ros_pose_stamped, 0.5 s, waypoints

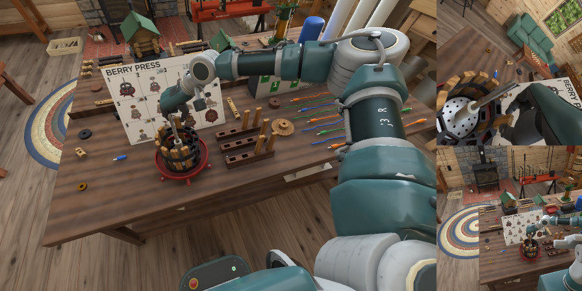R 575 -15 180, 13 1 -99, 24 97 4, 8, tips 15 31 124, 15 63 125, 7 45 63, -10 42 56, -22 42 51. Base. Camera 124 -24 631, 55 -17 -82, -29 -96 0
pose: {position: {x: 0.5749, y: -0.0149, z: 0.1800}, orientation: {x: 0.121, y: 0.991, z: 0.010, w: 0.064}}
gripper: {position: 0.0083}
thumb: {thumb_x: 0.0155, thumb_y: 0.0307, thumb_z: 0.1239}
index: {index_x: 0.0152, index_y: 0.0629, index_z: 0.1253}
middle: {middle_x: 0.0066, middle_y: 0.0452, middle_z: 0.0630}
ring: {ring_x: -0.0100, ring_y: 0.0423, ring_z: 0.0562}
little: {little_x: -0.0220, little_y: 0.0422, little_z: 0.0511}
base: {forward: 0.0000, left: 0.0000, turn_left: 0.000}

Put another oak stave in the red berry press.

pose: {position: {x: 0.5745, y: -0.0150, z: 0.1665}, orientation: {x: 0.121, y: 0.991, z: 0.011, w: 0.064}}
gripper: {position: 0.0123}
thumb: {thumb_x: 0.0153, thumb_y: 0.0277, thumb_z: 0.1239}
index: {index_x: 0.0151, index_y: 0.0661, index_z: 0.1253}
middle: {middle_x: 0.0065, middle_y: 0.0453, middle_z: 0.0630}
ring: {ring_x: -0.0095, ring_y: 0.0415, ring_z: 0.0573}
little: {little_x: -0.0213, little_y: 0.0413, little_z: 0.0516}
base: {forward: 0.0002, left: -0.0002, turn_left: 0.000}
